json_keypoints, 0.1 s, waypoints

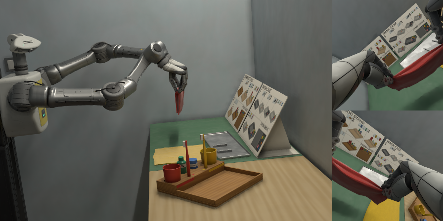R 812 -42 1068, 1 0 -100, 97 -23 1, 0, tips 16 37 134, 26 50 134, 9 52 136, -11 51 132. L 851 149 1068, 1 -1 -100, -97 23 -2, 0, tips 17 -39 135, 24 -53 135, 4 -53 136, -11 -51 132. Base. Camera 472 -2193 1416, 12 97 -20, 99 -14 -10
{"right": {"points": [810.4, -41.3, 1188.0, 801.9, -39.2, 1067.9, 821.4, -43.9, 1068.1], "thumb": [16.2, 36.5, 134.2], "index": [25.6, 50.3, 134.4], "middle": [8.5, 52.3, 135.9], "ring": [-11.1, 51.2, 131.6]}, "left": {"points": [849.4, 149.6, 1187.9, 841.4, 151.1, 1067.7, 860.9, 146.4, 1068.0], "thumb": [16.6, -39.4, 135.0], "index": [24.0, -52.6, 135.2], "middle": [4.0, -52.9, 135.8], "ring": [-11.5, -51.3, 131.6]}, "base": [0.0, 0.0, 0.000]}

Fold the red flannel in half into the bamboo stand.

{"right": {"points": [811.2, -40.8, 1188.3, 801.6, -38.9, 1068.3, 821.1, -43.4, 1068.3], "thumb": [20.2, 68.3, 120.9], "index": [19.6, 34.7, 126.9], "middle": [5.2, 42.1, 129.6], "ring": [-11.1, 52.0, 131.6]}, "left": {"points": [850.8, 149.1, 1187.4, 841.7, 151.3, 1067.3, 861.1, 146.6, 1067.4], "thumb": [20.5, -74.0, 119.1], "index": [20.0, -33.6, 126.2], "middle": [5.8, -43.6, 130.1]}, "base": [59.2, -18.6, -0.161]}
